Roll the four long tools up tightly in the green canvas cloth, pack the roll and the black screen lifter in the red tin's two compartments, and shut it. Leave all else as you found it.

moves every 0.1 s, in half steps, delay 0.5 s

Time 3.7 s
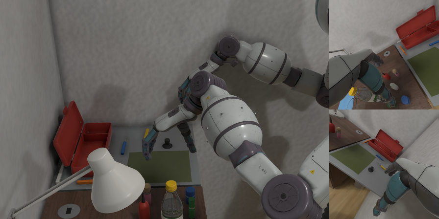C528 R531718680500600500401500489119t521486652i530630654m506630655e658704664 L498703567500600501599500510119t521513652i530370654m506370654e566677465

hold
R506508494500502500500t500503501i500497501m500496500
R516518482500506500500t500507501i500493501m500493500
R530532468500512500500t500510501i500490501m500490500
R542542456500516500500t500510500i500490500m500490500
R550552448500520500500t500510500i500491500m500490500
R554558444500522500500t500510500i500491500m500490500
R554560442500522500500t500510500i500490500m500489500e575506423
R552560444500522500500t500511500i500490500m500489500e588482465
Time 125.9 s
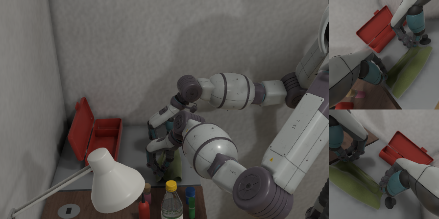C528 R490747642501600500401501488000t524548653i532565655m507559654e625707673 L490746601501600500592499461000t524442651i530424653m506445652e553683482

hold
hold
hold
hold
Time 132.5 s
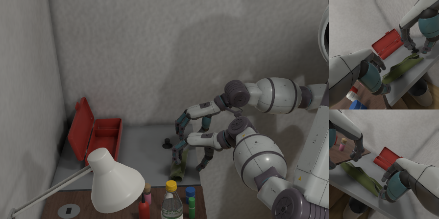C528 R520739646466594497406466495032t521532653i530584655m506584654e673712674 L514740605470595509592531476055t521480654i530404655m506404654e575696479

R586562507500518478500 L486496518496492482500
R578568501500518480500 L494496506498498494500
R572570501500518482500
R564562501500514484500
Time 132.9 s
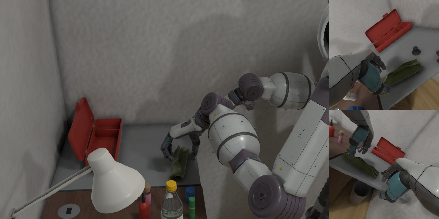C528 R542744654480598499402480509032t521532653i530584655m506584654e688710673 L506738616507600500599493492055t521480654i530404655m506405654e564700502

R550548498500510486500
R534534500500508490500
R518518500
R504504500500502498500
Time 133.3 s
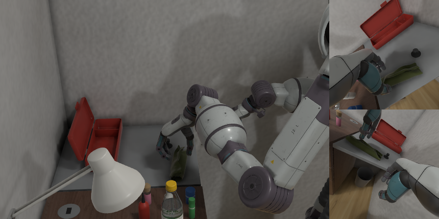C528 R559758655494600500403494522032t521532653i530584655m506584654e700709664 L505738618512599499599488494055t521480654i530404655m506405654e561700508

R500500500
hold
hold
hold
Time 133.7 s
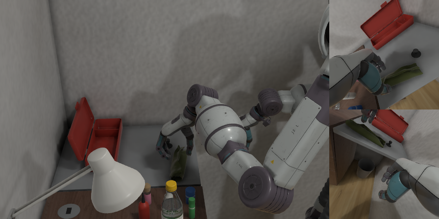C528 R566764655499600500403499526032t521532653i530584655m506584654e705708660 L505738618512599499599488494055t521480654i530404655m506405654e561700508

L496506520500506494500
L492514540498514490500
L488518552498520486500
L488524552498520484500
L492528542498514486500
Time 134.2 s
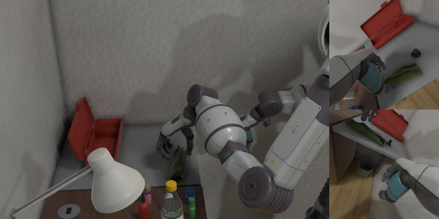C528 R566764655500600500404500526032t521532653i530584655m506584654e705708660 L505738618513599499599487494055t521480654i530404655m506405654e561700508

L500536524498508486500
L508534508500504488500
L514528500500502492500
L520510498
